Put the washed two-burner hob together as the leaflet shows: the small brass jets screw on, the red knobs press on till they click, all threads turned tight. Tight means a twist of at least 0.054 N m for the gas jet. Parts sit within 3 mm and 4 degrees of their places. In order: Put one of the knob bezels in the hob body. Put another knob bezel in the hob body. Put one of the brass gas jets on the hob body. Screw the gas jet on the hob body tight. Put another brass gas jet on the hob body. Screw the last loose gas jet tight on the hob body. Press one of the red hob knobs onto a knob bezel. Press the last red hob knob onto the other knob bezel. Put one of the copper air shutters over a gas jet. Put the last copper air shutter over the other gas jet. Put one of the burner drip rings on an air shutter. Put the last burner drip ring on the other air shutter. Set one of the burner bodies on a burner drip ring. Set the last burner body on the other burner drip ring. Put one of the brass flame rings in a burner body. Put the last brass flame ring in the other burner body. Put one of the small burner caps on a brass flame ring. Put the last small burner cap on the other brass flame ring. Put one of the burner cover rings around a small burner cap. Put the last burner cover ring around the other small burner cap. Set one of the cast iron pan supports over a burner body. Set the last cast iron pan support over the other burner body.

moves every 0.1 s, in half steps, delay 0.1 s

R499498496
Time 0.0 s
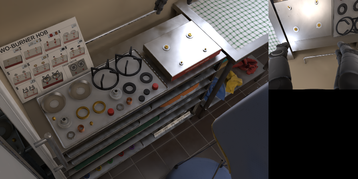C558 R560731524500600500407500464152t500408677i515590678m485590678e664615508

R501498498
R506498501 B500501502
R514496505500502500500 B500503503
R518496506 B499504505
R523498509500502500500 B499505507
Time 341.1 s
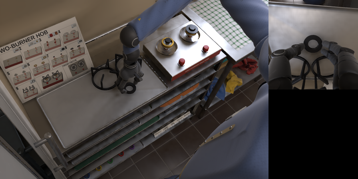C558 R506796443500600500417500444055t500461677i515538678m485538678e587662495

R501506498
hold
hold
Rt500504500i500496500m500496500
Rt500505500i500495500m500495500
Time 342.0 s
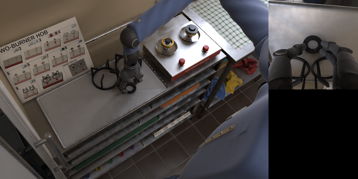C558 R506798443500600500418500443045t500466677i515534678m485533678e587664495

Rt500504499i500496499m500496499
Rt500514496i500488497m500488498
R499500496t500522492i500480495m500480495
Rt500526491i500478494m500478494
hold
R499496496
R499494496
R500488498
R501484498
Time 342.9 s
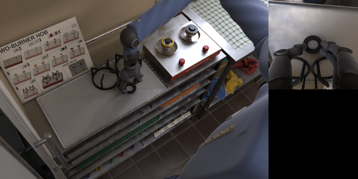C558 R506797443500600500417500444044t500467677i515534678m485534678e587664495

R501478498
R501474496
R499472496e501482504
R499476496e500480500
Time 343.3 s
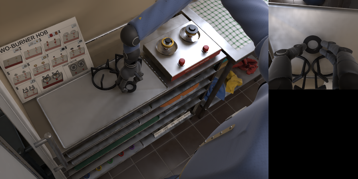C558 R506794443500600500418500443044t500467677i515534678m485534678e588661495

R498482499e502490500
hold
hold
hold
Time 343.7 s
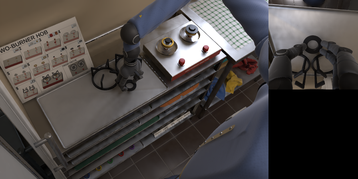C558 R506791443500600500418500443044t500467677i515534678m485534678e588659495

R501488498
R504474499
R511452510
R520436522
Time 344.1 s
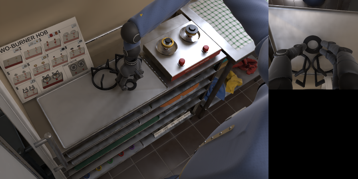C558 R506789443500600500417500444044t500467677i515534678m485534678e589657496

R537428543e570454518
R553428559e589454520
R565436573e601460519
R568448576e605470516
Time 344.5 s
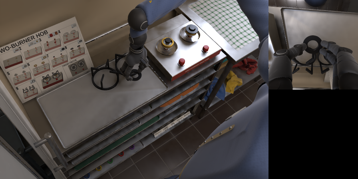C558 R514775452499600500417499443044t500467677i515534678m485534678e602648499

R569456580e608478513
R571462582e605484508
R573468581e602490504
R573472583e599494501
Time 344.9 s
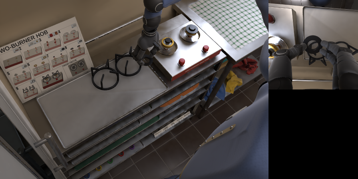C558 R528766469499600500418499443044t500467677i515534678m485534678e625643501

R573476583e596498498
R574480585e591502495
R574484585e584504492
R570490580e578508492
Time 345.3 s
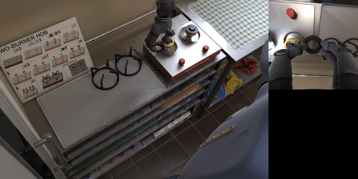C558 R544761487499600500418499443044t500467677i515534678m485534678e646642501

R559498566e560512492
R545504551e544512494
R525510527
R510514506
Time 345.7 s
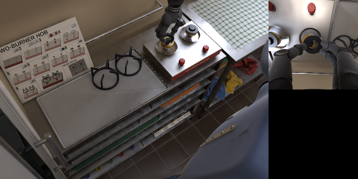C558 R557761502499600499418499443044t500467677i515534678m485534678e660643499

R499510496
hold
hold
hold
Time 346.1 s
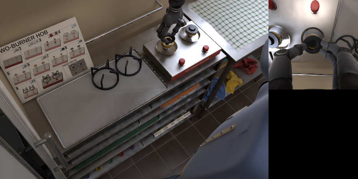C558 R558764503500600500417499444044t500467677i515534678m485534678e661644499

R501502498
R501510498
R501516498
R499516496
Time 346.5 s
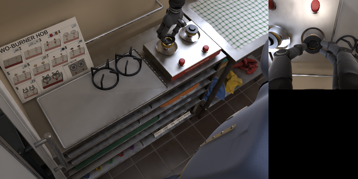C558 R558766504500600500417500444044t500467677i515534678m485534678e661645499

R499510496
R499504496
R501502496
R501502496
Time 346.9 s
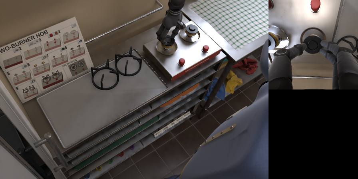C558 R558769504500600500417500444044t500467677i515534678m485534678e660646500

R500504498
R500508498
hold
hold
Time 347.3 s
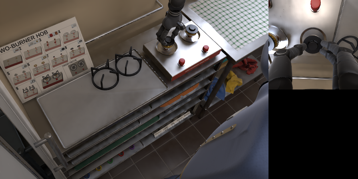C558 R558770504500600500417500444044t500467677i515534679m485534678e660647500

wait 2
R499496496
Rt500525491i500479494m500479494
Rt500518494i500485496m500485496
Rt500505498i500495498m500495498
R499496496t500495500i500503500m500503500
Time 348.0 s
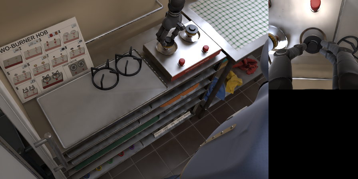C558 R558771504500600500417500444044t500467677i515534679m485534678e659647500

Rt500494500i500504500m500504500
Rt500493500i500505500m500505500
Rt500497500i500503500m500503500
hold
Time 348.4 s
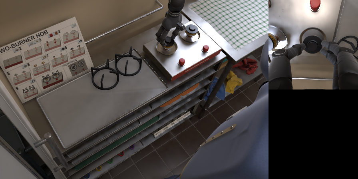C558 R558771503500600500417500444052t500462677i515537678m485537678e659647500

hold
R500496498
R500494498
hold
R501494496
R501494496
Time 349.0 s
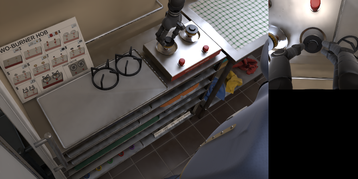C558 R558770504500600500417500444055t500461677i515538678m485538678e659647500

hold
hold
hold
R500494498
R499490496
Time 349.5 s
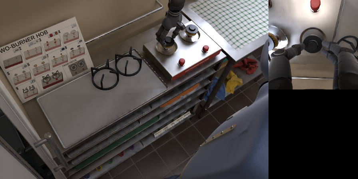C558 R558770504500600500417500444055t500461677i515538678m485538678e660647500

R499482496
R497478495t500496500i500504500m500504500
R486478491t500488500i500513500m500513500
R474484488500496500500t500480500i500520500m500521500e472488503
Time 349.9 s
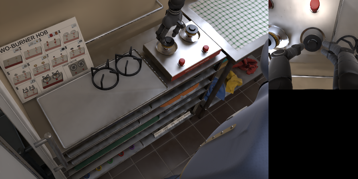C558 R557767503499600500417499444058t500459677i515539678m485539678e660646500

R468488487500492498500t500475500i500526500m500526500
R468490485500490500500t500476500i500527500m500527500
R468494485500490500500t500473500i500528500m500527500
R472494484500490500500t500474500i500520501m500520501
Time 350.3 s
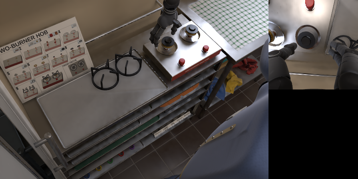C558 R551765501500600500421500439116t500431677i515569679m485569679e654644500

R470494485500490500500t500485500i500512500
R470496485500490500500t500494500i500509499m500509499
R468496485500490500500t500495499
R468496485500490500500t500497499
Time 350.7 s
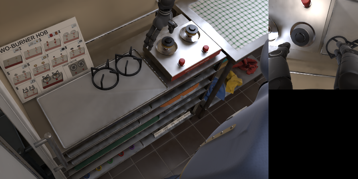C558 R544765498500600499425500433152t500411677i515588679m485588679e647643501

R468496485500490502500
R468496485502488501500e469496501
R468496485502488500500e463492501
R468496485500490500500t500499500
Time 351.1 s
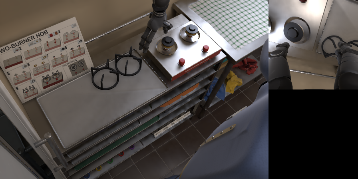C558 R538765496500600500431500428152t500409677i515591678m485590678e640642501

R467498483500490500500
R470498485500490500500
R470498485500490500500
R470500487500490502500
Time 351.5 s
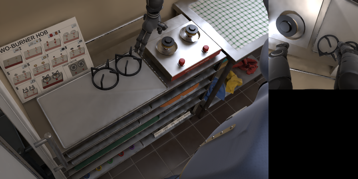C558 R531765493500600500437500423152t500408676i515591678m485590678e632641501

R470500485500488502500
R470500485500488500500
R468500485500490500500
R468502485500490500500e462498497
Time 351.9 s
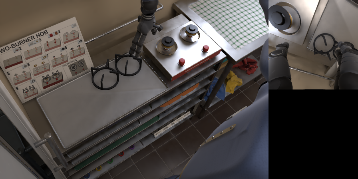C558 R525765491500600500442500418152t500408676i515591678m485590678e626642501

R468502485500490500500
R470500485500490500500
R469502483500490502500
R470502485502490501500
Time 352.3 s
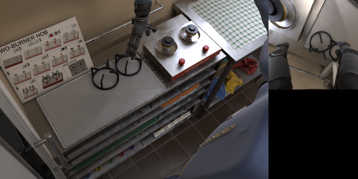C558 R517766488500600499449500414152t500408676i515591678m485590678e618641500

R470502487502488500500
R468502485500488500500
R470506485500490500500
R472508484500490500500
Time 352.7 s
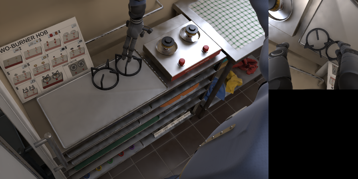C558 R511768486500600500457500410152t500408676i515591678m485590678e611641500

R472508486500490500500
R470510487500490502500
R474514488500490502500e472504494
R479516489500490500500e472506494
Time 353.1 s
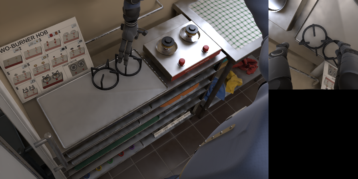C558 R505770484500600500463500407152t500408676i515591678m485590678e605643499

R486516493500488500500
R495516495502490500500
R500512498502492501500
R501506496
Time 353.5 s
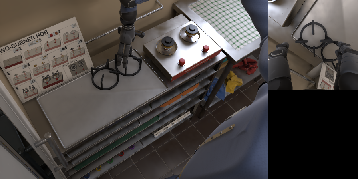C558 R502774483500600500470500404152t500408676i515591678m485590678e600644498

R501500496500498500500
hold
R499498496
hold
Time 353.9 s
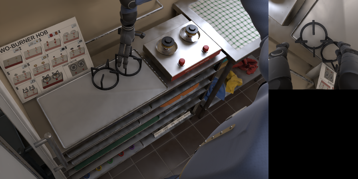C558 R502775483500600500472500404152t500408676i515591678m485590678e600644498

hold
hold
R501508496
R501522496
R503528495
